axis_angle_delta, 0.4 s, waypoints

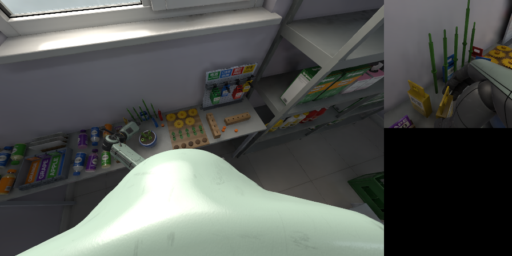R 610 362 884, 46 35 -82, 60 -80 0, 47, tips 20 23 149, 31 89 150, 9 89 150, -14 49 78. Base. Camera 96 -9 1679, 50 -7 -87, -14 -99 0

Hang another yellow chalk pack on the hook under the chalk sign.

position: 0.0 -0.2 1.0; gripper: 3.1; thumb: 0.0 0.9 -0.1; index: -0.1 -0.6 -0.1; middle: -0.1 -0.6 -0.2; ring: 0.0 0.0 -0.6
base: 0.0 0.0 0.0
